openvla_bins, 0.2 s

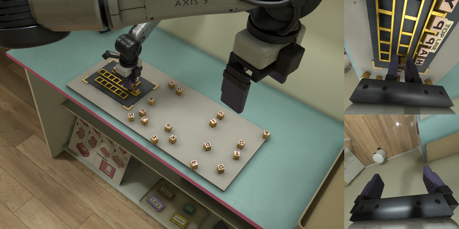R 128 -45 587, -6 67 74, 74 -46 48, 94. L -167 -124 1489, -6 68 73, 62 -55 56, 19. Base. Camera 1082, 6 -67 -74

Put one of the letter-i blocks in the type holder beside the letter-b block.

128 128 128 128 128 128 255 128 130 131 128 128 128 0 128 128 128
